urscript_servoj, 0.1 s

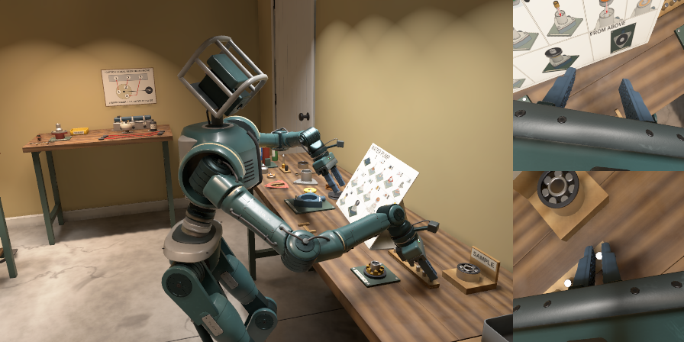R joints 55 25 -55 74 -151 72 49, 663 -195 37, 58 -8 -81, -16 -99 -1, 11. L joints 62 62 -57 134 -118 82 45, 429 190 164, 51 -19 -84, -37 -93 -1, 63. Torso joints 377. Base. Camera 302 -1280 676, -11 95 -29, 99 11 -3
servoj([0.9670, 0.4364, -0.9554, 1.2979, -2.6392, 1.2601, 0.8580]) # right
rq_move(230) # right
servoj([1.0791, 1.0735, -0.9944, 2.3459, -2.0596, 1.4279, 0.7929]) # left
rq_move(108) # left
set_torso([0.377])
set_base([0.000, 0.000, 0.0000])

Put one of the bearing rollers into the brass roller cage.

servoj([0.9714, 0.4381, -0.9537, 1.3033, -2.6358, 1.2677, 0.8569]) # right
rq_move(236) # right
set_base([0.000, 0.000, 0.0001])
